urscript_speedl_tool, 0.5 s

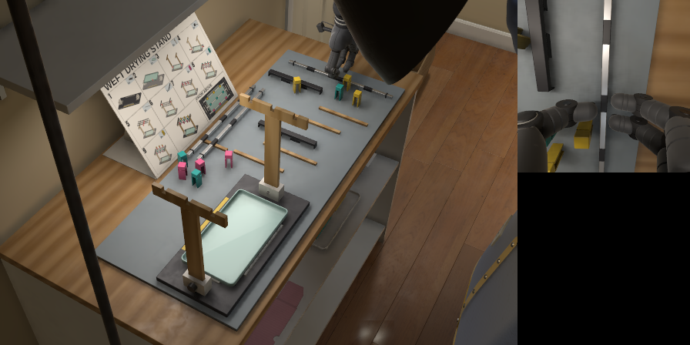R 256 1275 1701, 0 100 0, 53 1 85, 15, tips 0 -20 159, 15 18 160, -15 18 160. Base. Camera 1318, 0 71 70, 100 0 0

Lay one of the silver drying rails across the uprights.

speedl(in_tool([-0.004, 0.005, 0.009, 0.00, -0.01, -0.02]), a=5)
rq_move(230)
set_thumb([0.000, 0.000, 0.000])
set_index([0.000, 0.000, 0.000])
set_middle([0.000, 0.000, 0.000])
set_base([0.000, 0.000, 0.000])
